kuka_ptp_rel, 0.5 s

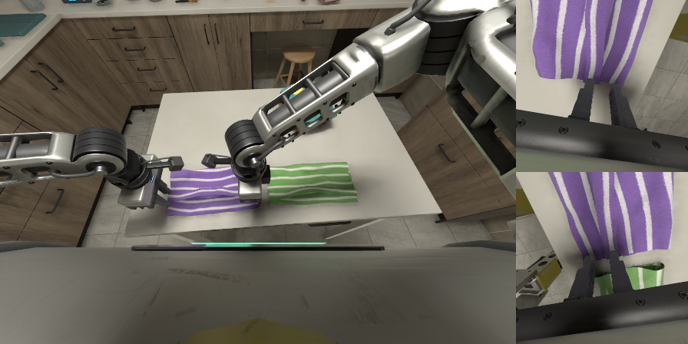R joints 93 4 -119 113 -99 63 18, 277 18 895, 0 0 -100, 100 5 0, 22. L joints 70 72 -102 138 -117 74 -17, 261 249 896, -1 0 -100, -100 -5 1, 23. Torso joints 478. Base. Head 0 62. Camera 104 0 1332, 47 0 -88, 0 -100 0

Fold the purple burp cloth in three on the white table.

R: PTP_REL {A1 -0.66, A2 0.45, A3 1.53, A4 -8.22, A5 5.10, A6 0.56, A7 -10.00}
R: GRIP(15.5)
L: PTP_REL {A1 1.45, A2 -6.45, A3 2.92, A4 -7.72, A5 5.65, A6 1.39, A7 -2.44}
L: GRIP(15.3)
